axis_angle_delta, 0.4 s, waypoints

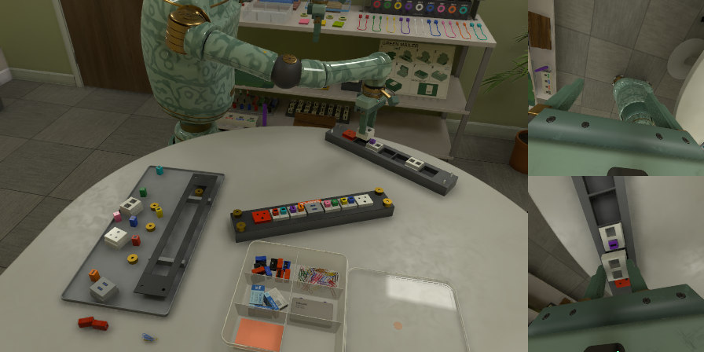R 647 -151 85, 0 0 -100, -55 -83 0, 36. L 435 293 234, 0 0 -100, 0 -100 0, 110. Base. Camera 528 -1351 763, -14 78 -61, 98 19 1

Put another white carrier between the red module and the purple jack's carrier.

right position: -0.5 -0.1 -2.0; rotation: -0.05 0.95 0.29 0.4; gripper: 2.6
left position: 0.0 0.0 0.0; rotation: 0.52 -0.86 0.02 0.2
base: 0.0 0.0 0.0
